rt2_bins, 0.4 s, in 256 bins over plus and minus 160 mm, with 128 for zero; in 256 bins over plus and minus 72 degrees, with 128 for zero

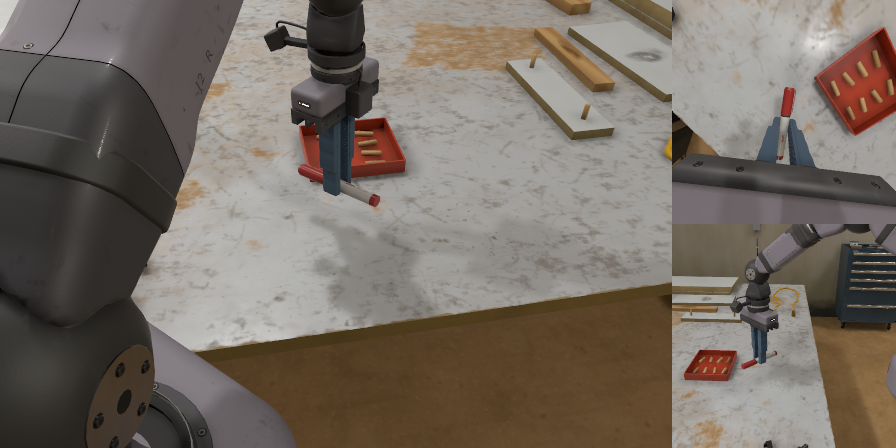R 542 175 875, 0 0 -100, 100 -1 0, 16. Camera 31 -185 1342, 61 43 -66, 57 -82 -1

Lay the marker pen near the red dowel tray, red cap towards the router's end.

0 151 112 123 128 128 182 255
